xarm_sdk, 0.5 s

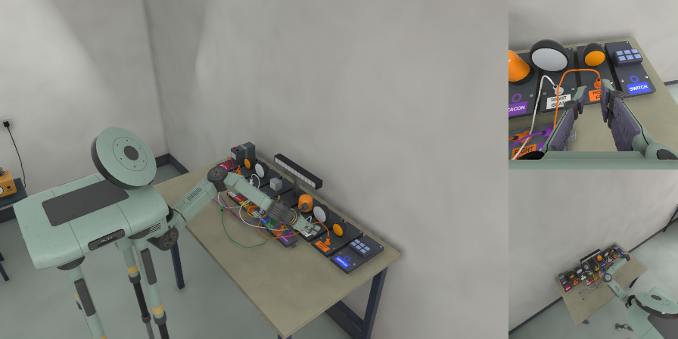R 796 -337 139, 74 -14 -66, -19 -98 0, 24. Base. Camera -176 -1238 1301, 49 68 -55, 80 -60 -1
arm.set_servo_cartesian([795.5, -336.9, 138.9, 179.9, -48.5, -10.9])
arm.set_gripper_position(172)
base.move(0.0, 0.0, 0.0)

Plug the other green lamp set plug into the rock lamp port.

arm.set_servo_cartesian([762.3, -245.0, 147.4, 179.9, -39.2, -31.1])
